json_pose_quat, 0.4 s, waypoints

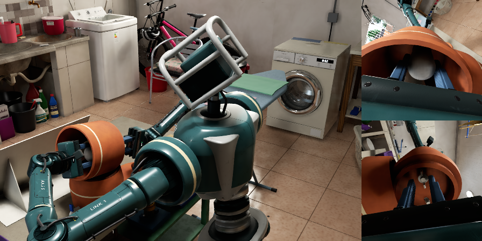R 396 26 215, -1 98 22, -8 -22 97, 29. L 396 147 247, 0 -97 -23, -31 22 -92, 48. Base. Camera -447 901 865, 50 -76 -41, -84 -55 0
{"right": {"position": [0.396, 0.026, 0.215], "rotation": [0.027, -0.030, 0.624, 0.781], "gripper": 0.029}, "left": {"position": [0.396, 0.147, 0.247], "rotation": [0.099, 0.123, -0.775, 0.612], "gripper": 0.048}, "base": [0.000, 0.000, 0.000]}

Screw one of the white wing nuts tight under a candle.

{"right": {"position": [0.396, 0.023, 0.214], "rotation": [0.296, -0.245, 0.573, 0.723]}, "left": {"position": [0.395, 0.147, 0.246], "rotation": [0.333, 0.418, -0.662, 0.526], "gripper": 0.046}}
